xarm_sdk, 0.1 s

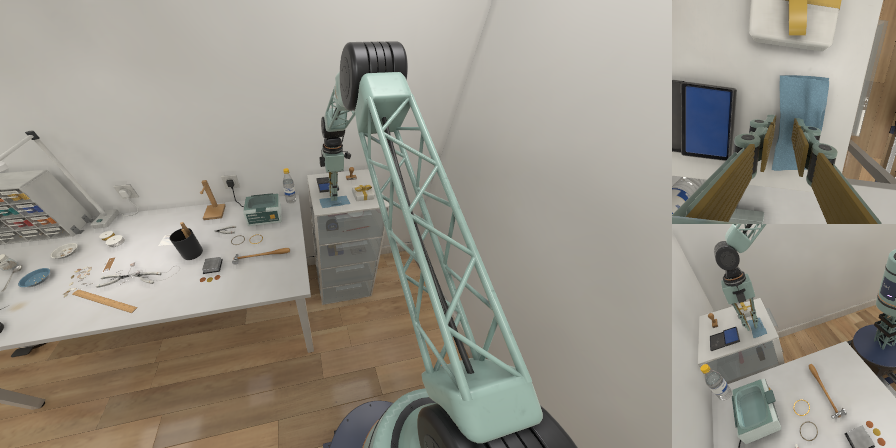R 1007 28 164, 0 0 -100, -100 0 0, 26. Camera 62 194 829, 73 -14 -67, -19 -98 0
arm.set_servo_cartesian([1007.3, 28.2, 163.9, -179.9, -0.2, -90.2])
arm.set_gripper_position(127)

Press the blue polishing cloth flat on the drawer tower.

arm.set_servo_cartesian([1007.3, 28.2, 164.4, -180.0, -0.2, -90.1])
